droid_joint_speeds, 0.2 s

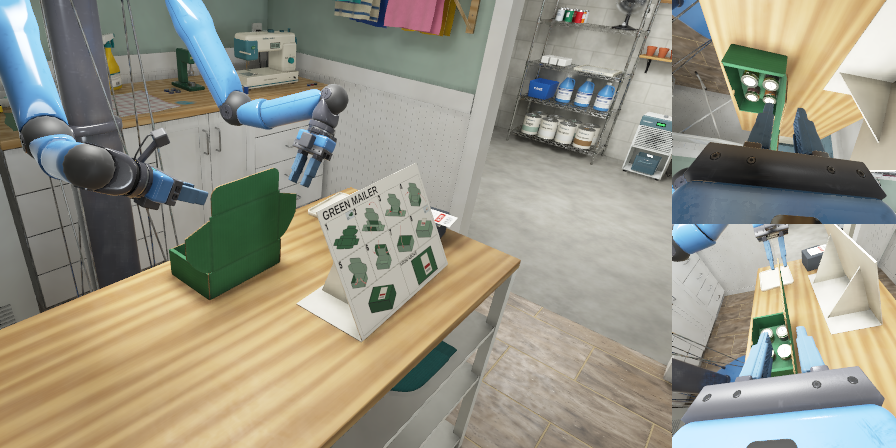R joints 8 30 76 63 -108 100, 589 -92 286, -6 87 -49, 100 6 -2, 36. L joints 15 26 86 35 -114 -87, 571 229 225, 4 -53 -85, 100 7 1, 30. Torso joints 818. Base. Camera 1361 -560 711, -56 67 -48, 74 67 8

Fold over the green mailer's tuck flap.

[0.00, -0.03, 0.08, 0.01, -0.01, 0.03, 0.62, 0.01, -0.02, 0.04, 0.01, -0.01, 0.01, 0.68, 0.000, 0.000, 0.000, 0.00]
